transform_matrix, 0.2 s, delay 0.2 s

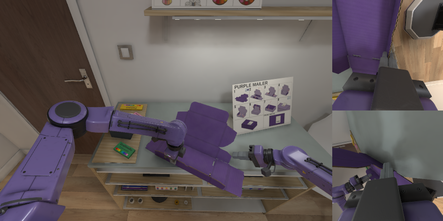R 571 -222 861, 24 77 -60, -12 -59 -80, 0. L 467 67 869, 1 0 -100, -96 26 -1, 6. Base. Head 14 41. Camera 132 20 1466, 74 19 -65, 24 -97 0
right matrix: 0.964 -0.118 0.236 0.571 -0.260 -0.586 0.768 -0.222 0.048 -0.802 -0.595 0.861; gripper: 0.000
left matrix: -0.264 -0.964 0.010 0.467 -0.965 0.264 -0.004 0.067 0.001 -0.011 -1.000 0.869; gripper: 0.006
base: 0.000 0.000 0.000
head: 0.247 0.707

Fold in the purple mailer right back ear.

right matrix: 0.956 -0.055 0.289 0.553 -0.259 -0.618 0.742 -0.202 0.138 -0.784 -0.605 0.859
left matrix: -0.265 -0.964 0.007 0.468 -0.964 0.265 0.000 0.069 -0.002 -0.007 -1.000 0.867; gripper: 0.000
